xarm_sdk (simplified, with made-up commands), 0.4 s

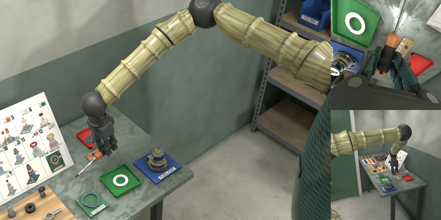R 816 -259 89, -9 -18 -98, 88 -47 0, 33. Camera 411 780 1201, 14 -75 -64, -98 -21 4
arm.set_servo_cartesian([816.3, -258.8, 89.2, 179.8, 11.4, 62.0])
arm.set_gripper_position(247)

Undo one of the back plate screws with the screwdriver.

arm.set_servo_cartesian([803.8, -288.2, 161.3, 179.4, 42.0, 82.3])
arm.set_gripper_position(218)
